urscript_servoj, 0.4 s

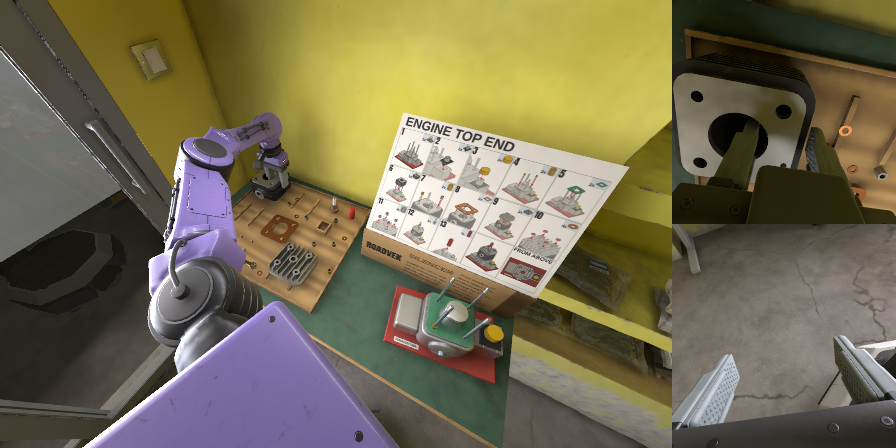R joints 16 27 53 51 -59 -52 37, -100 -287 486, -82 0 -57, 0 100 0, 94. L joints 101 72 47 43 -38 -85 9, 425 724 889, 0 0 -100, 34 -94 0, 48. Torso joints 777. Base. Head 48 50. Camera 102 57 1489, 43 47 -77, 74 -68 0
servoj([0.2857, 0.4661, 0.9197, 0.8967, -1.0291, -0.9043, 0.6392]) # right
rq_move(0) # right
servoj([1.7567, 1.2635, 0.8262, 0.7421, -0.6694, -1.4789, 0.1572]) # left
rq_move(124) # left
set_torso([0.777])
set_base([0.000, 0.000, 0.0000])
set_head([0.8293, 0.8719])

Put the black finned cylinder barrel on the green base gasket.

servoj([1.7593, 1.2668, 0.8245, 0.7489, -0.6758, -1.4705, 0.1576]) # left
rq_move(233) # left
set_base([0.000, 0.000, -0.0003])
